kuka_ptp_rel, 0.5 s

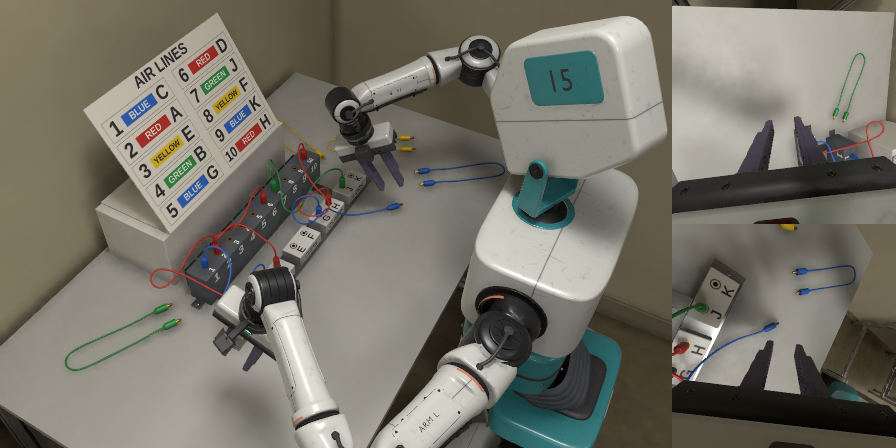R joints 110 24 -114 80 -64 105 -61, 438 -208 115, -35 -28 -89, -85 -31 43, 37. L joints 103 80 -86 118 -93 88 -51, 449 375 157, 34 0 -94, 94 1 34, 36. Torso joints 304. Base. Camera -19 857 1173, 34 -60 -72, -87 -50 1

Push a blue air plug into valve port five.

R: PTP_REL {A1 -3.38, A2 -1.82, A3 -0.40, A4 -4.33, A5 0.24, A6 1.07, A7 -38.71}
L: PTP_REL {A1 -0.13, A2 0.04, A3 -0.08, A4 0.04, A5 -0.11, A6 -0.17, A7 0.01}
SET_torso({t1 1.1})
